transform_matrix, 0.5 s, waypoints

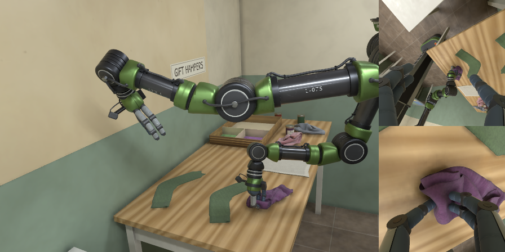R 501 -39 803, -2 -35 -94, -6 -93 35, 22, tips 0 -19 145, 12 21 146, -12 19 146. L 716 330 1217, -42 -21 -88, 76 -62 -21, 100, tips 0 59 145, 12 -58 147, -12 -58 147. Base. Camera 163 1040 1500, 49 -82 -29, -87 -49 -8
right matrix: 0.998 -0.057 -0.021 0.501 -0.061 -0.934 -0.352 -0.039 0.000 0.353 -0.936 0.803; gripper: 0.022; thumb: 0.000 -0.019 0.145; index: 0.012 0.021 0.146; middle: -0.012 0.019 0.146
left matrix: 0.501 0.757 -0.419 0.716 0.757 -0.618 -0.210 0.330 -0.418 -0.212 -0.883 1.217; gripper: 0.100; thumb: 0.000 0.059 0.145; index: 0.012 -0.058 0.147; middle: -0.012 -0.058 0.147
base: 0.000 0.000 0.000

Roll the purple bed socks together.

right matrix: 0.998 -0.054 -0.026 0.501 -0.060 -0.914 -0.401 -0.042 -0.002 0.402 -0.916 0.803; gripper: 0.000; thumb: 0.000 -0.010 0.146; index: 0.012 0.014 0.146; middle: -0.012 0.012 0.147
left matrix: 0.501 0.757 -0.420 0.716 0.758 -0.618 -0.210 0.330 -0.418 -0.213 -0.883 1.217
